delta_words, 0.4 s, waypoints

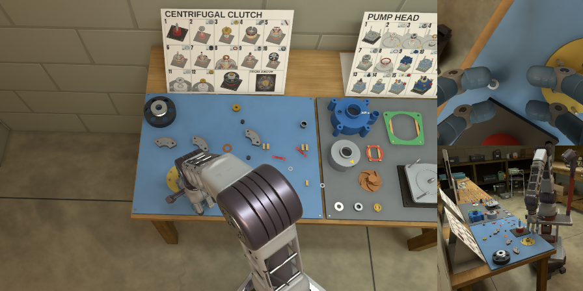R -74 1166 333, -4 100 -4, -59 0 81, 29, tips 19 -23 131, 18 22 131, -18 22 130, -18 -22 131. Base. Camera 1199, 0 92 40, 100 0 0

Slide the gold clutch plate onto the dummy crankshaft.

R left 26 up 16 away 73 tipaway 1 cw 22 tipright 3 open 3t500499500i500502500m500502500r500498500
